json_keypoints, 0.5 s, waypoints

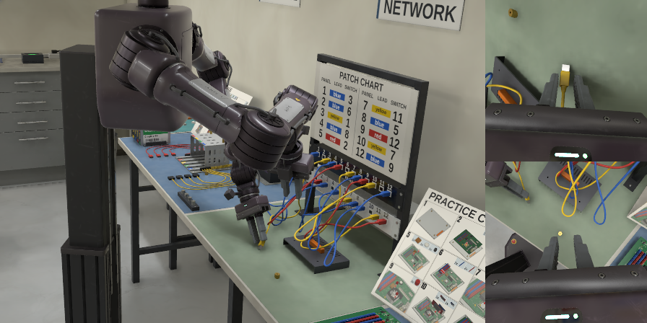R 411 36 264, 14 34 -93, 93 -38 0, 23. L 333 240 29, 30 -50 -81, -64 52 -57, 23. Base. Camera 336 -1365 805, -4 95 -31, 100 6 4
{"right": {"points": [394.1, -5.1, 375.7, 391.4, 44.3, 264.3, 431.1, 28.2, 264.4]}, "left": {"points": [296.4, 300.9, 125.8, 319.1, 251.5, 16.7, 346.6, 229.2, 41.0]}, "base": [0.0, 0.0, 0.000]}

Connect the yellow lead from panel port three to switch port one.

{"right": {"points": [394.2, -5.1, 375.6, 391.5, 44.3, 264.2, 431.3, 28.2, 264.3]}, "left": {"points": [296.2, 300.7, 126.0, 326.3, 245.5, 23.3, 339.1, 235.1, 34.6]}, "base": [0.1, 0.0, 0.000]}
